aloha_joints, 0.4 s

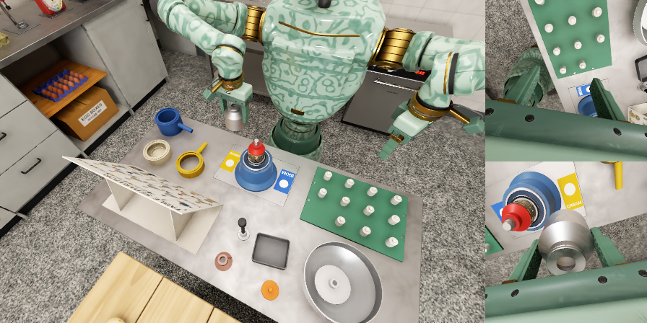R joints 132 40 -110 117 141 -97 107, 428 -155 246, -1 0 -100, -10 -99 0, 69. L joints 137 64 -107 117 -110 120 -109, 421 301 297, 0 0 -100, 87 -50 0, 73. Torso joints 260. Base. Camera 901 115 758, -50 -27 -82, -42 90 -4
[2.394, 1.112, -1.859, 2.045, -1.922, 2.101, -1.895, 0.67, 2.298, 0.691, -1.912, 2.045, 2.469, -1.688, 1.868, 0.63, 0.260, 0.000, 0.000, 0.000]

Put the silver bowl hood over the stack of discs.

[2.394, 1.113, -1.858, 2.046, -1.921, 2.101, -1.894, 0.67, 2.261, 0.424, -1.874, 1.813, 2.508, -1.662, 1.884, 0.54, 0.260, 0.000, 0.000, 0.000]
